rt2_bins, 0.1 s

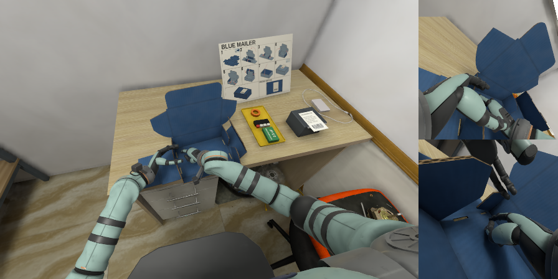R 485 -32 -7, 19 10 -98, 87 44 21, 0, tips 27 66 80, 25 97 99, 4 34 53. L 463 16 100, 11 -99 -3, -95 -12 30, 75, tips 13 2 104, 18 -81 105, 4 -90 104. Base. Head -12 47. Camera 118 -18 621, 59 -14 -80, -21 -98 2

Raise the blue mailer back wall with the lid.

0 126 129 128 128 129 127 255 128 128 128 128 128 128 128 128 128 127 128 127 128 128 129 4 128 128 128 128 128 128 128 129 129 128 128 128 128 128
